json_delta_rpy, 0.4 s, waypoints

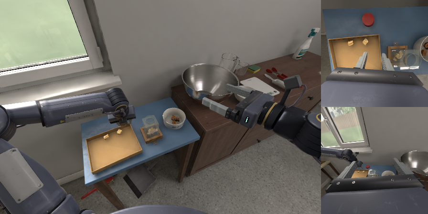R 389 -167 427, 74 66 -16, 65 -75 -8, 110. L 503 184 148, 32 10 -94, 30 -95 0, 43. Base. Camera 53 1 706, 71 1 -71, 2 -100 0

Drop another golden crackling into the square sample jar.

{"right": {"position": {"x": -0.2, "y": 0.5, "z": 0.3}, "rotation": {"roll": 0.0, "pitch": -0.1, "yaw": 0.0}}, "left": {"position": {"x": -11.3, "y": 112.8, "z": -79.7}, "rotation": {"roll": 0.1, "pitch": 0.6, "yaw": 23.8}}, "base": {"forward": -0.1, "left": -0.1, "turn_left": 0.0}}
